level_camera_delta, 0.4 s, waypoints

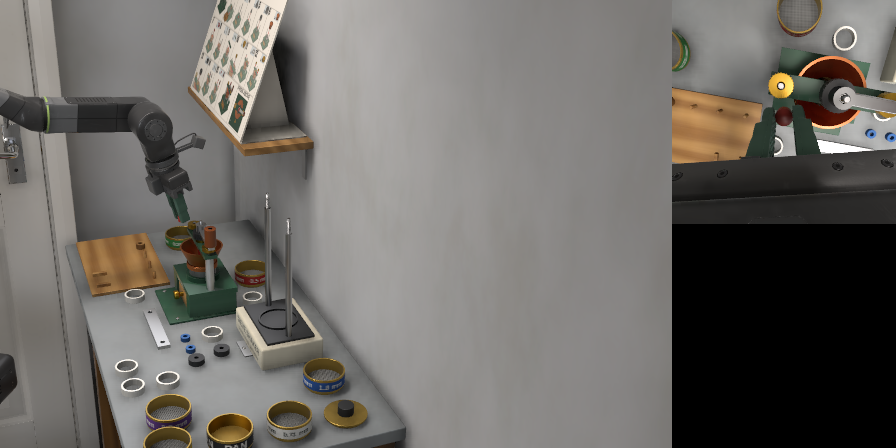R -320 794 1770, 20 97 16, 60 0 -80, 17. Base. Camera 989, 1 42 91, 100 -2 0

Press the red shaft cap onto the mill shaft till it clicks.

R544458463500500500484 B500500500
